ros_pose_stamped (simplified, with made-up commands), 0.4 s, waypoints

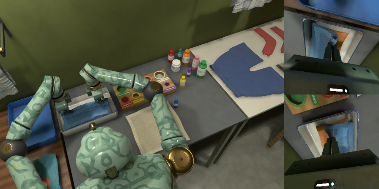R 655 -70 78, 0 0 -100, -100 6 0, 5. L 667 98 80, 0 -1 -100, 100 -7 0, 5. Base. Camera -32 -17 967, 56 -24 -80, -44 -90 -4
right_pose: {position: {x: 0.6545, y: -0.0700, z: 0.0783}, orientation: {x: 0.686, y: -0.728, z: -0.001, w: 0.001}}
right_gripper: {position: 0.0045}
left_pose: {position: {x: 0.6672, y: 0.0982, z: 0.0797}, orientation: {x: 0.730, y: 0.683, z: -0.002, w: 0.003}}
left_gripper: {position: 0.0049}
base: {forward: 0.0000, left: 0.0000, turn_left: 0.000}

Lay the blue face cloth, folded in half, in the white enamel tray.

right_pose: {position: {x: 0.6720, y: -0.0728, z: 0.0605}, orientation: {x: 0.687, y: -0.727, z: -0.001, w: 0.003}}
right_gripper: {position: 0.0020}
left_pose: {position: {x: 0.6853, y: 0.0991, z: 0.0623}, orientation: {x: 0.728, y: 0.685, z: -0.003, w: 0.004}}
left_gripper: {position: 0.0035}
base: {forward: 0.0000, left: 0.0002, turn_left: 0.000}
